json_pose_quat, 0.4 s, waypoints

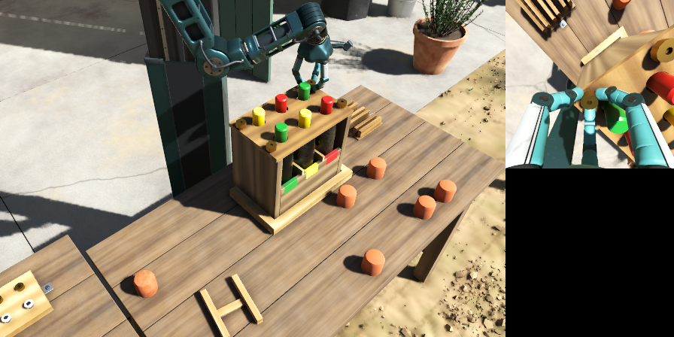R -50 389 292, 0 0 -100, 94 -35 0, 22, tips 0 -20 152, 16 9 151, -17 10 152. Base. Camera 1038 324 1037, -69 -7 -72, -10 100 0
{"arm": {"position": [-0.050, 0.389, 0.292], "rotation": [0.002, 0.822, 0.569, 0.000], "gripper": 0.022, "thumb": [0.000, -0.020, 0.152], "index": [0.016, 0.009, 0.151], "middle": [-0.017, 0.010, 0.152]}, "base": [0.000, 0.000, 0.000]}

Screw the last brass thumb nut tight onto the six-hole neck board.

{"arm": {"position": [-0.051, 0.389, 0.293], "rotation": [-0.001, 0.919, 0.395, 0.001], "gripper": 0.023, "thumb": [0.000, -0.021, 0.151], "index": [0.017, 0.010, 0.151], "middle": [-0.018, 0.010, 0.152]}}
